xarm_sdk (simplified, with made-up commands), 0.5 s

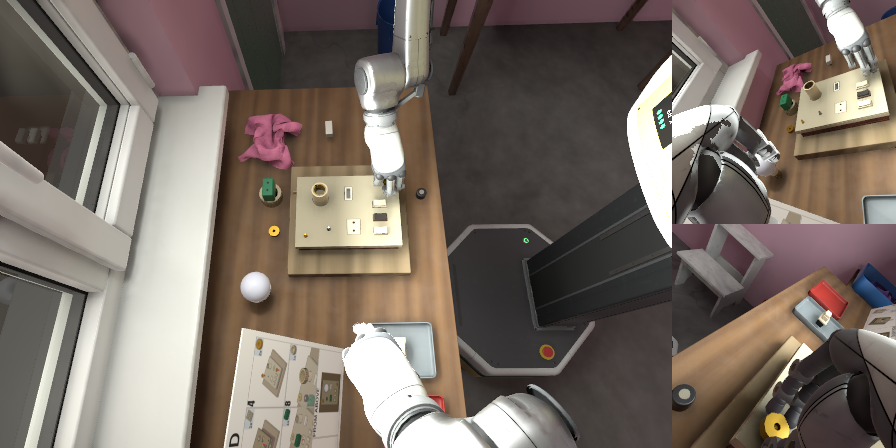R 483 -127 85, 1 2 -100, -17 98 1, 16, tips 16 34 134, 27 67 136, 7 65 135, -11 47 60. L 531 268 288, 0 1 -100, -51 86 1, 73, tips 9 10 133, 16 -111 135, 7 -47 80, -11 -43 71. Base. Camera 578 290 871, 2 -37 -93, -100 0 -3
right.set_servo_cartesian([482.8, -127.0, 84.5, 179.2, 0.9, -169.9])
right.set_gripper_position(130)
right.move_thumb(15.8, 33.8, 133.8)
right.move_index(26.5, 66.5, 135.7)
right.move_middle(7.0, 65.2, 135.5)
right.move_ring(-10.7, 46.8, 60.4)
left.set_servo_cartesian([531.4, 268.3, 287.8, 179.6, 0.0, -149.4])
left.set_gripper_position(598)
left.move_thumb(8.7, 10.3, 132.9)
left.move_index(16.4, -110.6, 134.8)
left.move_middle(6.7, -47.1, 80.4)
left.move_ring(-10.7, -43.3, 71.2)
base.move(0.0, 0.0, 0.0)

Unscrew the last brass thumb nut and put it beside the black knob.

right.set_servo_cartesian([483.6, -128.1, 85.9, 179.8, 0.1, -130.4])
right.set_gripper_position(6)
right.move_thumb(16.0, 47.1, 129.6)
right.move_index(24.1, 58.0, 132.9)
right.move_middle(6.5, 59.0, 132.2)
right.move_ring(-10.7, 46.9, 60.4)
left.set_servo_cartesian([531.0, 268.0, 288.0, 179.7, 0.0, -149.4])
left.set_gripper_position(595)
left.move_thumb(8.3, 9.7, 133.4)
left.move_index(16.3, -112.3, 134.8)
left.move_middle(6.7, -47.1, 80.6)
left.move_ring(-10.7, -43.3, 71.1)
